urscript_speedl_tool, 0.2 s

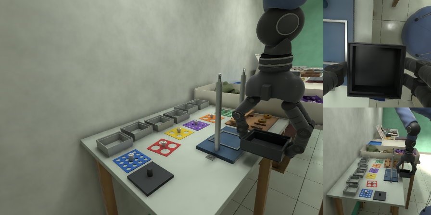R 256 215 375, 8 99 7, 68 0 -74, 85, tips 0 -57 177, 15 51 178, -15 51 178. Camera 286, -2 29 96, 100 6 0

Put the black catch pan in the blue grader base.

speedl(in_tool([0.117, -0.169, 0.014, 0.03, 0.03, -0.04]), a=5)
rq_move(137)
set_thumb([0.000, 0.000, 0.000])
set_index([0.000, 0.000, 0.000])
set_middle([0.000, 0.000, 0.000])
